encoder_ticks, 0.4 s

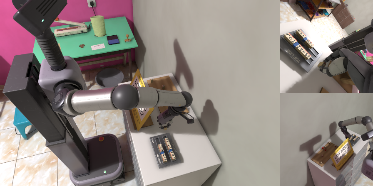R joints 123 28 21 75 -34 -86 -169, 478 -252 91, 13 1 -99, -99 -1 -13, 5, tips 13 27 104, 13 51 105, 6 38 53, -8 36 48. Torso joints 813. Base. Camera 264 -672 899, 14 63 -76, 97 -23 -2
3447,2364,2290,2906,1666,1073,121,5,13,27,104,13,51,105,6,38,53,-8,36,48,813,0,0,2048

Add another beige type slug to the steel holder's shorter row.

3505,2465,2239,3008,1591,1099,106,0,14,36,101,15,42,102,6,38,53,-8,35,48,813,0,0,2048
